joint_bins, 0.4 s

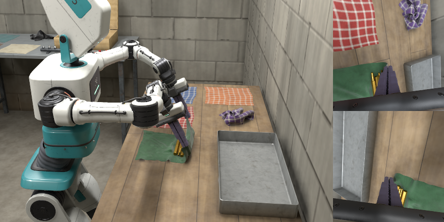R joints 95 14 -97 104 66 -86 8, 494 -12 91, 45 -4 -89, -89 9 -45, 2. L joints 93 55 -92 118 68 -75 -29, 513 215 112, 45 -4 -89, 89 -8 45, 2. Torso joints 332. Base. Camera 432 -1441 876, -1 91 -41, 100 1 0

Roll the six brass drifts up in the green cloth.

124 125 120 148 111 122 153 7 118 144 123 158 101 133 148 6 128 128 128 128
